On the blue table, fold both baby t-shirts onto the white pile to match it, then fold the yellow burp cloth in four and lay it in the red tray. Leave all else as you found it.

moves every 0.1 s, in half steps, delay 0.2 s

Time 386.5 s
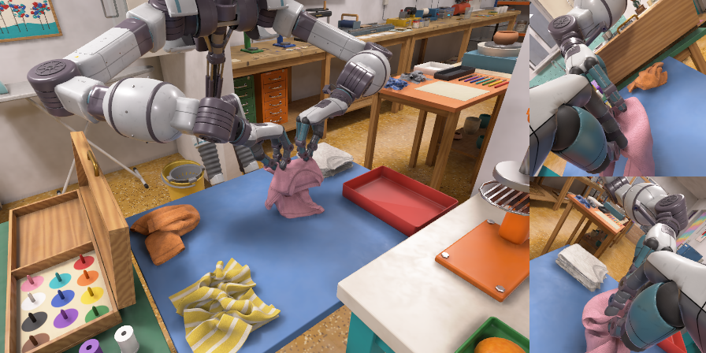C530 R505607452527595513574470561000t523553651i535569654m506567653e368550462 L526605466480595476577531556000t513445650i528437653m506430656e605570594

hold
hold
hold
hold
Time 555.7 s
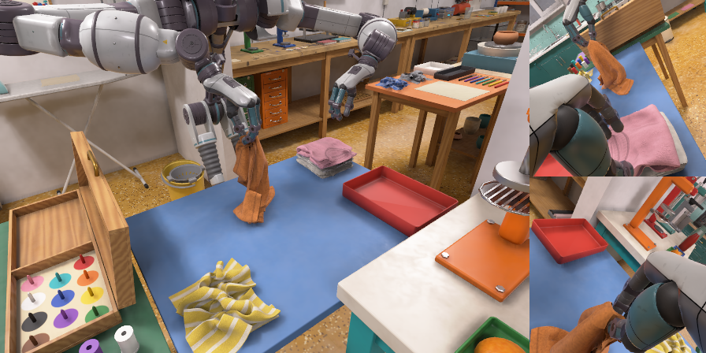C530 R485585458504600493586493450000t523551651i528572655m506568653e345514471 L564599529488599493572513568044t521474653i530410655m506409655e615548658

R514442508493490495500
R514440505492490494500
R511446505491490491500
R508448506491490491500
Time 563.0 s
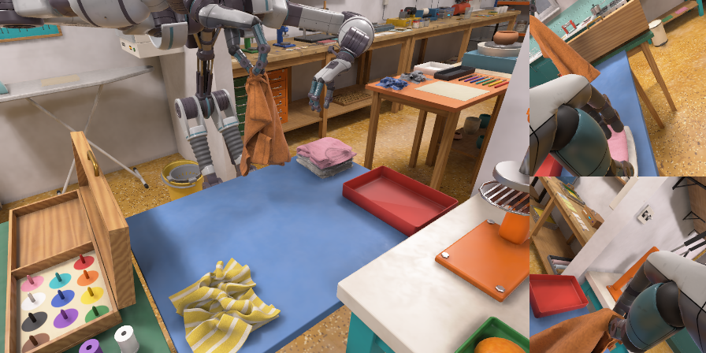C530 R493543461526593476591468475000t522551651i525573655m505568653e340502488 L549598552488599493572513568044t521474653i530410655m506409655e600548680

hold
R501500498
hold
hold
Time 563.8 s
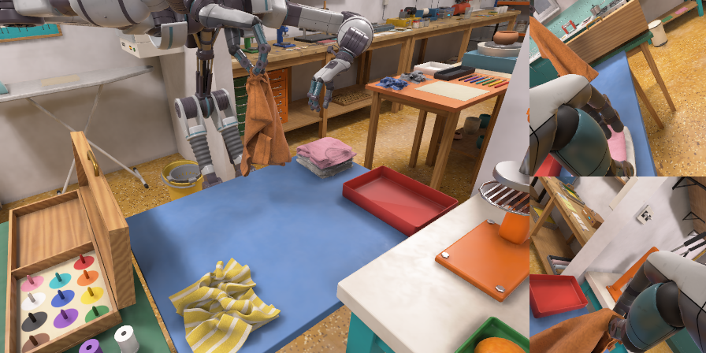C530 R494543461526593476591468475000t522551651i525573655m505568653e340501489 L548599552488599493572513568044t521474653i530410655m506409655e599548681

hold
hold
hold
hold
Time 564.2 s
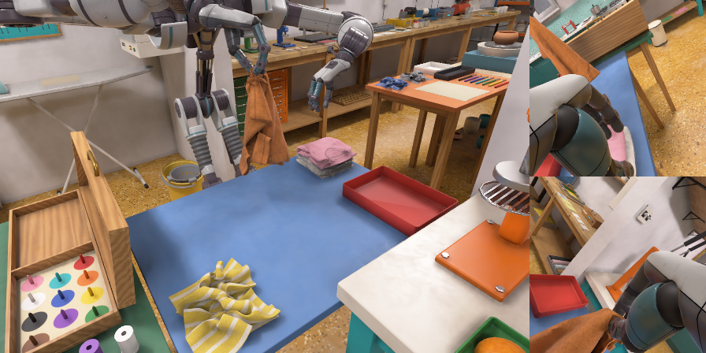C530 R494544460526593476591468475000t522551651i525573655m505568653e340501489 L548599552488599493572513568044t521474653i530410655m506409655e599548681

hold
R501500498502504501500 L495496497498500499500
R501498498503508500500 L490492493496500495500
R501498498504512501500 L487488491495500494500
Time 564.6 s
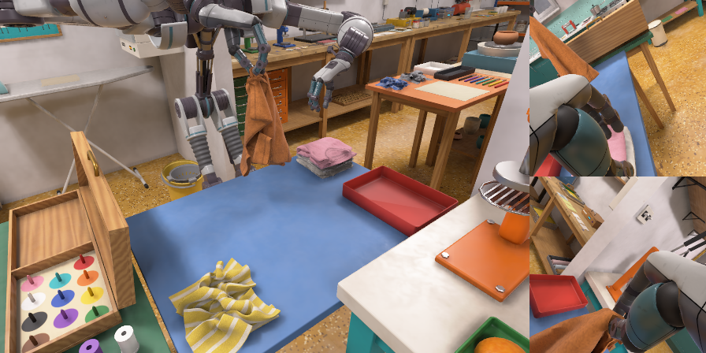C530 R494544460526594476591468474000t522551651i525573655m505568653e340501489 L548599552488599493572513568044t521474653i530410655m506409655e599548681

R501498496503514502500 L484486488495502494500
R502498497505516503500 L482484487493502493500
R502498497506518502500 L482484485491500491500
R502498497506518502500 L480484483491500491500
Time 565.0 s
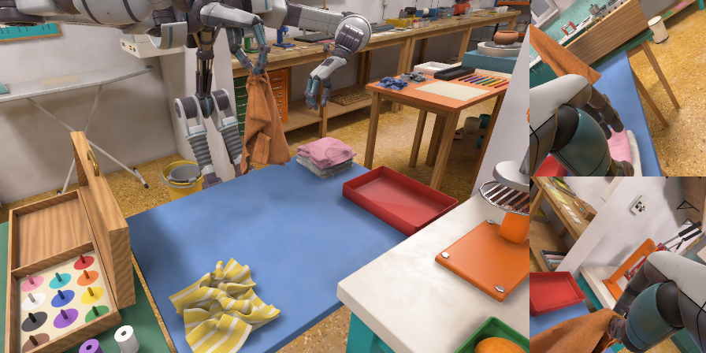C530 R494543460523595476589470465000t522551651i525573655m505568653e342500488 L545596550493599489573513567044t521474653i530410655m506409655e599548680

R503498495506518502500 L475482483493502490500i500499500
R503498495506520502500 L474480482491502489500
R503498495508522503500 L473480479491502489500
R503498495507524505500e526482491 L472480478491500489500
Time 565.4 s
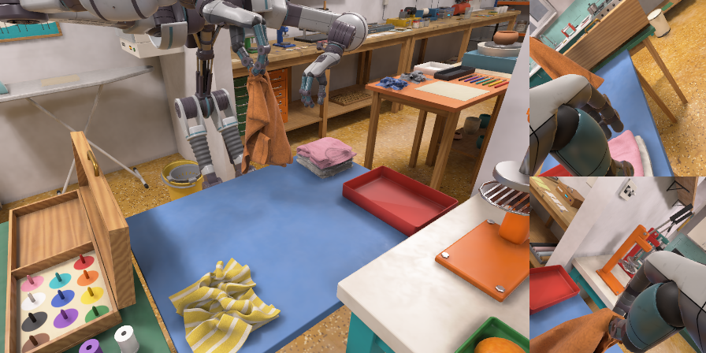C530 R494543459518596479584473452000t522551651i525573655m505568653e345499487 L541592546500599483574511566045t521474653i530409655m506409655e600549676

R505498493507524505500 L470478476489500488500t500501500m500499500
R503498495508524503500 L468478475488502489500
R503496495508526503500 L467478474489502488500
R502496494509526504500 L465478473488502486500e502506455
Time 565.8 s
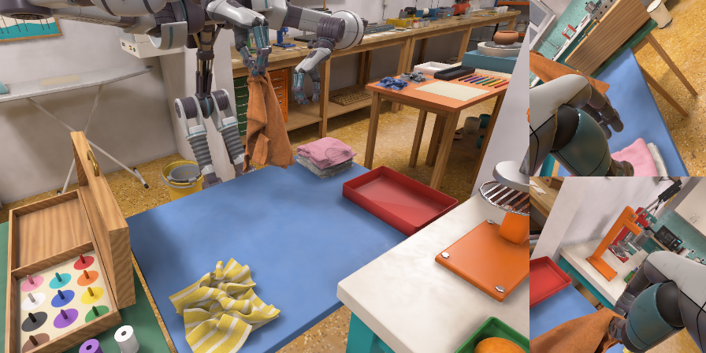C530 R495543458512597482575479437000t521551651i525572655m505568653e350496485 L535588541509597476575509565045t521475653i530409655m506409655e601551670

R505498493509526504500 L465478470488502486500t500501500i500499500e502506452
R504498491509528504500 L463478469488502486500
R505500493509528504500 L461478468488502486500
R505500493509528504500e539478493 L461478468488502486500
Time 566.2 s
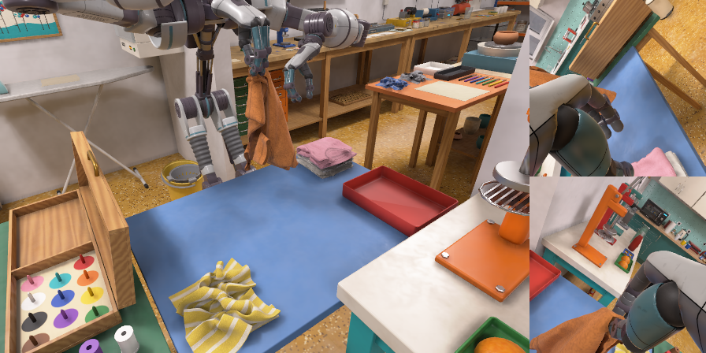C530 R495542457507599487561485422000t521551651i525572654m505568653e356493483 L528583534517593468577507563046t521475653i530408655m506409655e601553661

R505498493508528506500e536476494 L461478468488502486500t500501500m500499500
R505498493508528506500e539480493 L460478467488502486500
R504498491509526504500e536486494 L461480465488500489500i500499500m500499500
R504500491508526503500e535484495 L459482464490500490500
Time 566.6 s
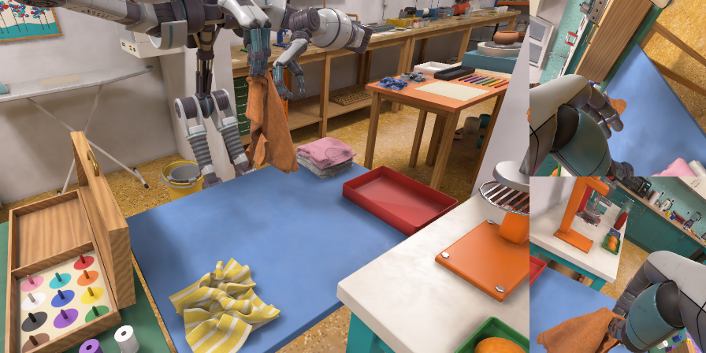C530 R496542456502600493544492410000t521551651i525572654m505568653e364489482 L520578527526588460579505562048t521476653i530408655m506408655e601556648

R503500492508526503500 L459482464490502490500t500501500i500499500m500499500
R505498493508524503500t505530486 L458480463487502491500
R503500492509524504500 L459484464489502492500t500501500i500499500m500499500
R505500493508524506500 L459482464489502492500
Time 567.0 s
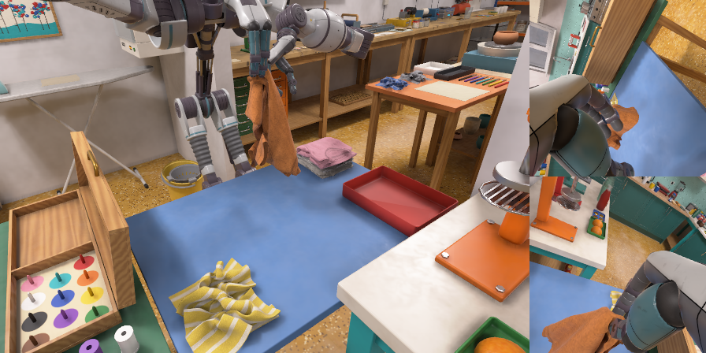C530 R496542454500600499526499403000t521551651i525572654m505568653e371486481 L512574519532582453579504561049t521477653i530407655m506407655e598559633

R505500493507524505500 L460484462489502492500t500501500m500499500
R506500492508522503500 L460484462489502492500
R503498492508522503500 L460484462491502491500t500501500i500499500
R503500492508520503500 L460484462491502491500
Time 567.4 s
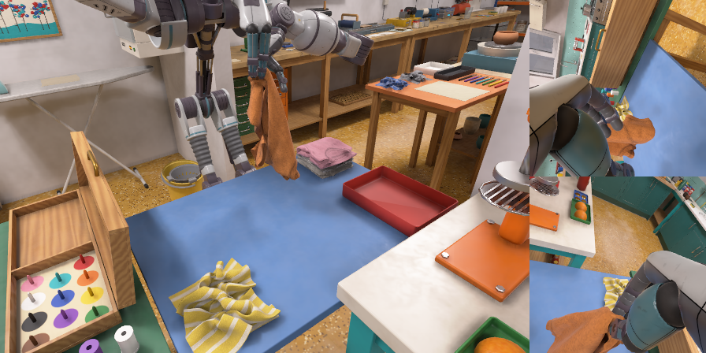C530 R497542453497600506508506401000t520551651i525572654m505568653e378485480 L504570511536576446580504560051t521477653i530406655m505406655e594562619

R502500494508520503500e527490500 L461488465490502493500t500501500m500499500
R502500494505520503500 L464488467490502493500
R503498495505518503500 L469488468492500494500t500501500i500499500
R503502495505516503500 L469490471492500494500
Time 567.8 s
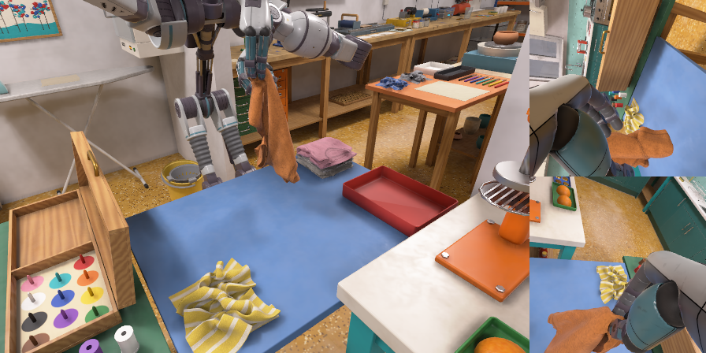C530 R498542451497599512493512401000t520551651i525572654m505568653e384484479 L495567502540570441581503558052t521478653i530405655m505405655e588564605

R502500494505516503500 L469490471492502494500e480496459
R503500495506514502500 L472490473493502495500
R503498495504512501500 L476492475493502495500t501501500m500499500
R502500497503512502500 L478494479493500495500
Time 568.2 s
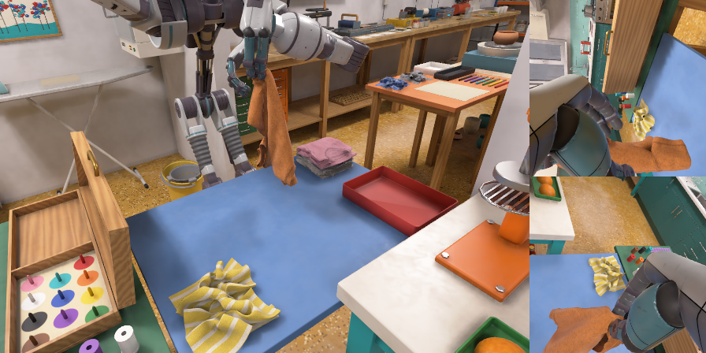C530 R498542451497599515482515403000t520551651i525571654m505568653e388483479 L490564497542566437581503558053t521479653i530405655m505405655e583564596

R501498498503510502500 L481494482495500497500
R501500498 L490496490
R501500498500502500500
R500500500
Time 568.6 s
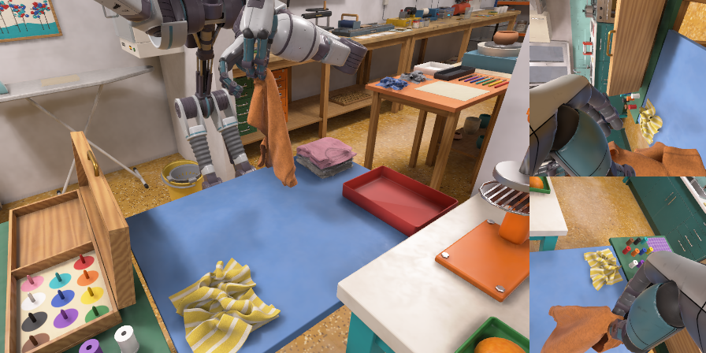C530 R499542450497598519473518405000t520550651i525571654m505568653e391483479 L485563491544562435582503558054t522479653i530405655m505404655e579564589

L500500500
hold
hold
hold
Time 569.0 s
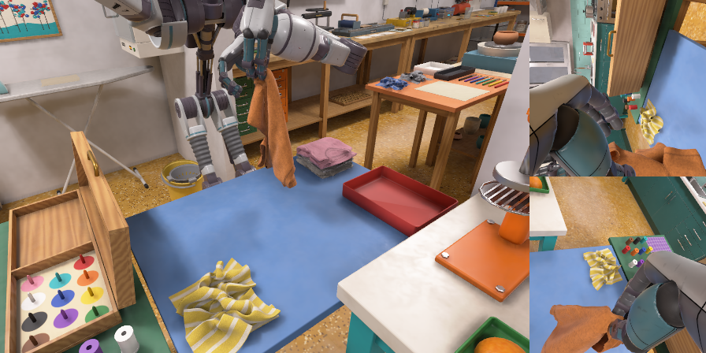C530 R499542450497598519472518406000t520550651i525571654m505568653e392483479 L485562491544562435582503557055t522479653i530405655m505404655e579564589

hold
hold
hold
hold
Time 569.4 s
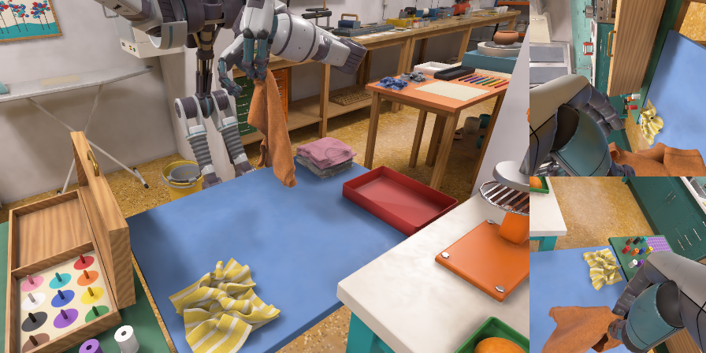C530 R499542450497598519472518406000t520550651i525571654m505568653e392483479 L485563491544562435582503557055t522479653i530405655m505404655e579564589

hold
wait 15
L502498494498504499500m500501500
L502498490498510499500t500499500i500501500
L505498486498514499500
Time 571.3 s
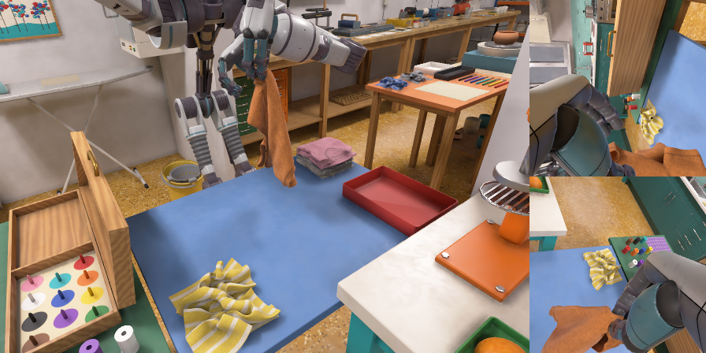C530 R499542450497598519472518406000t520550651i525571654m505568653e392483479 L485562491544561434582503557055t522479653i530405655m505404655e579564589

L506496485497516500500i500502500m500501500
L508496481496518499500i500501500
L509496480496520499500t500498500i500502500m500502500
L508496479497522498500t500496500i500502500
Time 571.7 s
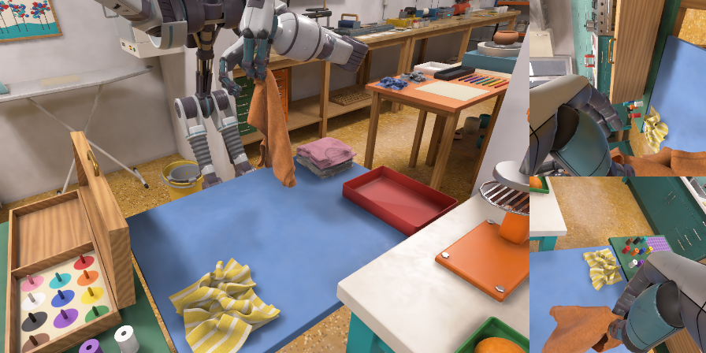C530 R499542450497598519472518406000t520550651i525571654m505568653e392483479 L485562488537560429587503548053t522479653i530406655m505405655e581562591

L507496476497524498500t500499500m500502500
L508494474496526499500t500498500i500502500
L511494474496526499500m500502500
L511496474496526499500t500498500i500502500
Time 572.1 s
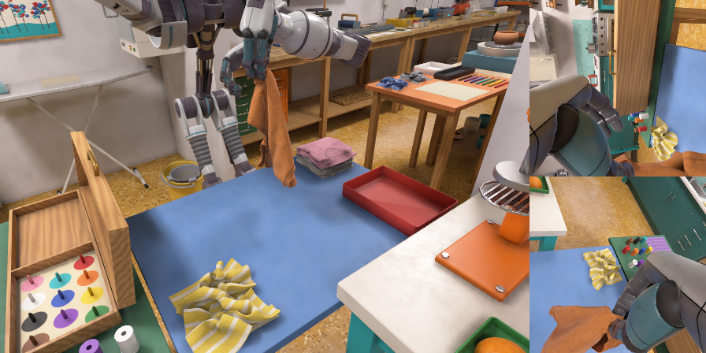C530 R499542450497598519472518406000t520550651i525571654m505568653e392483479 L486561483528557423593502535048t522476653i530408655m505407655e585559595

L508496474496526499500t500493499i500505499m500503499
L508496474496524499500t499499500i500501500m500501500
L510494475495524497500t500496499i500503499m500503499
L510496475497522498500t500502500i500499500m500501500e512458501
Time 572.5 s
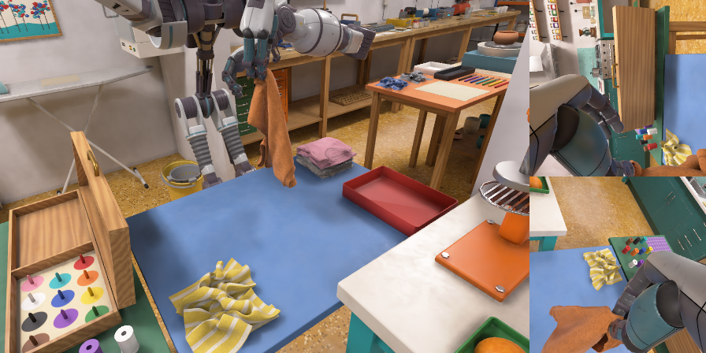C530 R499542450497598519472518406000t520550651i525571654m505568653e392483479 L488559477511554417599502515041t522472653i530412654m506410654e589552598

L509494477496520499500t500500501
L507496480497520500500t500499500i500501500
L505498482498518499500t500500501i500500501m500501500
L505496482497514498500
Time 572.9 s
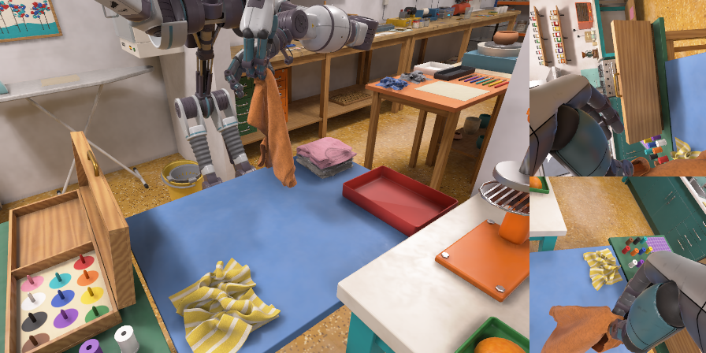C530 R499542450497598519472518406000t520550651i525571654m505568653e392483479 L489558472500551414600501501041t522473653i530412654m506411654e591545598

L505496486498512499500t500501500e497496493
L502498494
hold
hold
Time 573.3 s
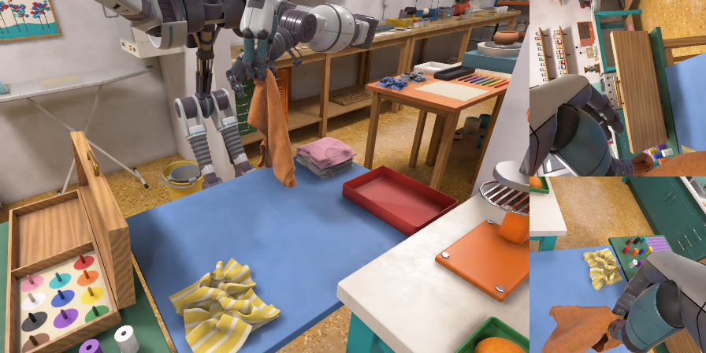C530 R499542450497598519472518406000t520550651i525571654m505568653e392483479 L490557468490550414599500489040t522473654i530412655m506412654e591543597

hold
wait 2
L500506497t500499500
L502510494i500501499
L503514492
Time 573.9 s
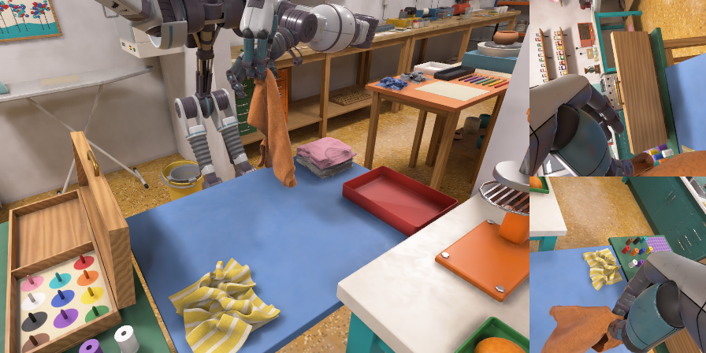C530 R499542450497598519472518406000t520550651i525571654m505568653e392483479 L490557469490550414599500489040t522473653i530412655m506412654e591543597

L504516491t500499500i500501500m500501500
L502518487t500497500i500502500
L502518484498500499500t500499500i500500501
L502516484t500498500i500501500
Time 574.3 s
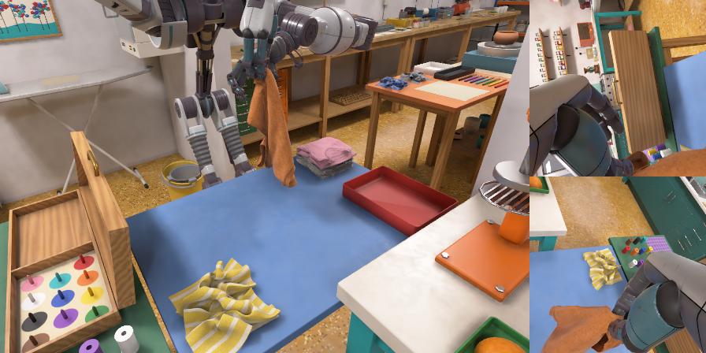C530 R499542450497598519472518406000t520550651i525571654m505568653e392483479 L490560467490550414599500489039t522472653i530413654m506412654e590545596

L500512483t500493499i500505499m500502500
L498510482t499500500i500502500m500499500
L497510480t500497499i500504499m500501500
L497508480t500503500i500499500m500501500
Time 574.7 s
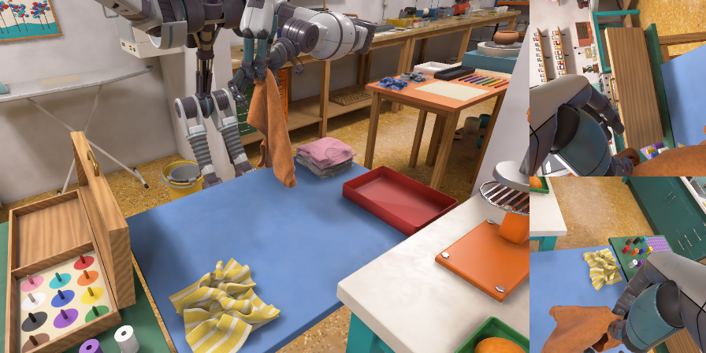C530 R499542450497598519472518406000t520550651i525571654m505568653e392483479 L491563463491550414599500489034t522469653i530415654m506413654e588547594

L495506479t500501500i500499500m500501500
L494504481t500501500i500499500m500499500
L494504481t500495500i500503500m500501500e492498484
L495502482t500501500i500499500m500500501e495496487
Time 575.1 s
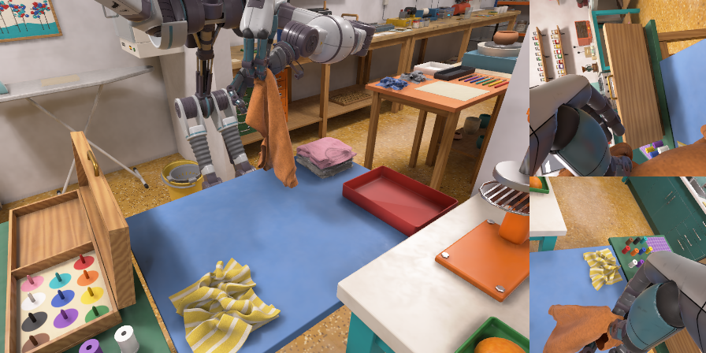C530 R499542450497598519472518406000t520550651i525571654m505568653e392483479 L490565459490550414599500489032t522468653i530416654m506414654e586548591

L495500487t500494499i500503499m500503499e494498488
Lt500503500i500498500m500501500e496500495
Lt500502501m500501500
Li500498501
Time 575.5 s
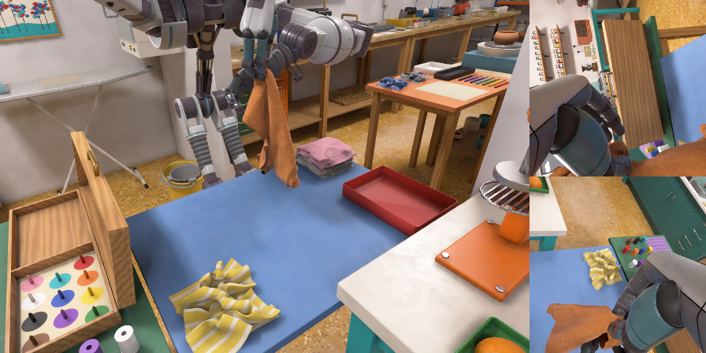C530 R499542450497598519472518406000t520550651i525571654m505568653e392483479 L489566455491550414599499489030t522466653i530417654m506415654e584548588

hold
hold
hold
hold
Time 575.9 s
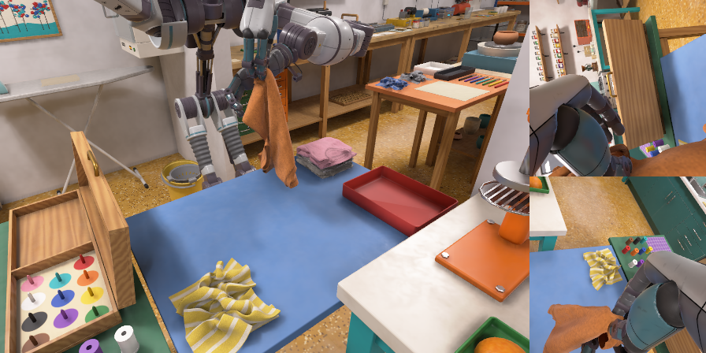C530 R499542450497598519472518406000t520550651i525571654m505568653e392483479 L489566455491550414599499489032t521468653i530416654m506415654e584548588

hold
hold
hold
hold
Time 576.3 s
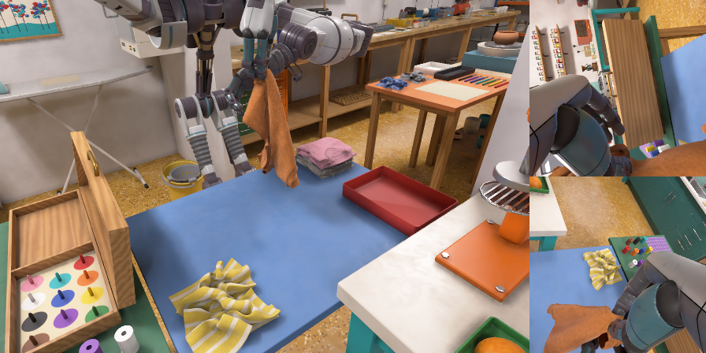C530 R499542450497598519472518406000t520550651i525571654m505568653e392483479 L489566455491550414599499489032t521468653i530416655m506415654e584548588

hold
hold
hold
hold
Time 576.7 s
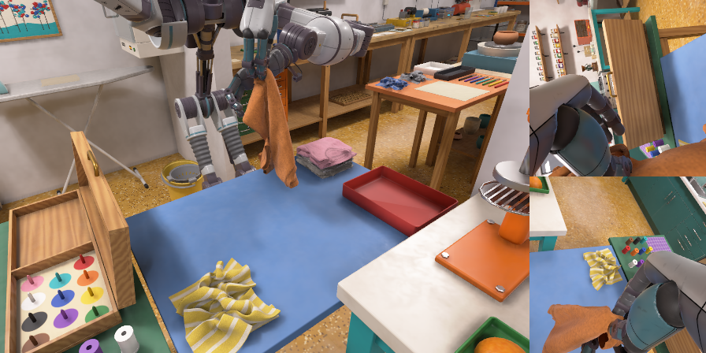C530 R499542450497598519472518406000t520550651i525571654m505568653e392483479 L489566455491550414599499489032t521468653i530416655m506415654e584548588

hold
hold
hold
hold
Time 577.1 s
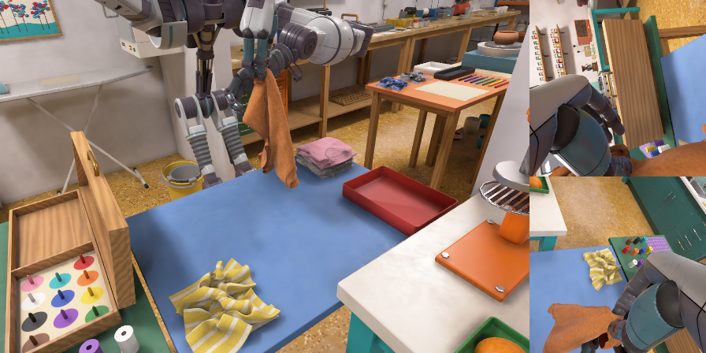C530 R499542450497598519472518406000t520550651i525571654m505568653e392483479 L489566455491550414599499489032t521468653i530416655m506415654e584548588

hold
L496500495
L493500490
L491498489500500503500
L491498489
L491498489
L493498490
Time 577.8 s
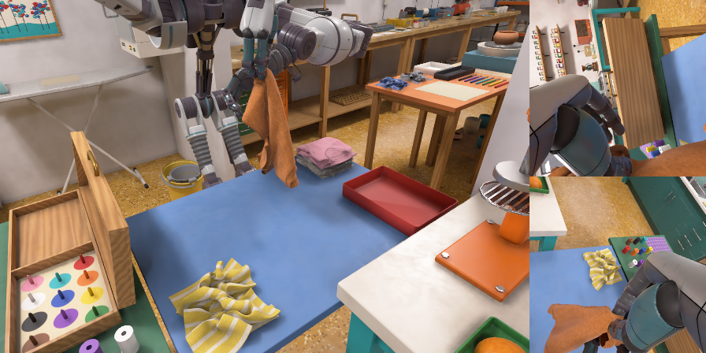C530 R499542450497598519472518406000t520550651i525571654m505568653e392483479 L487565454490550414599500489032t521468653i530416655m506415654e583548586

L496498492
hold
hold
hold
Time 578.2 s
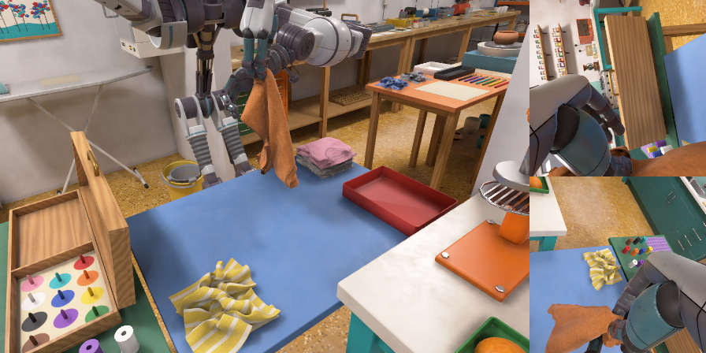C530 R499542450497598519472518406000t520550651i525571654m505568653e392483479 L486565452490550414599501489032t521468653i530416655m506415654e582549584

hold
hold
L500500503
hold
hold
